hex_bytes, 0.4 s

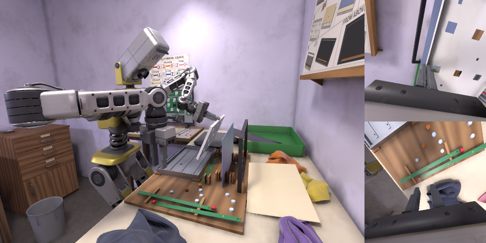R -82 239 527, 0 100 0, 79 0 -61, 26. L 175 178 903, 85 40 -35, -37 92 16, 1. Base. Camera 401, -1 20 98, 100 4 0

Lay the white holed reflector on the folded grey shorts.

800800800800800800C3040396580F48E80980BFF8800800800
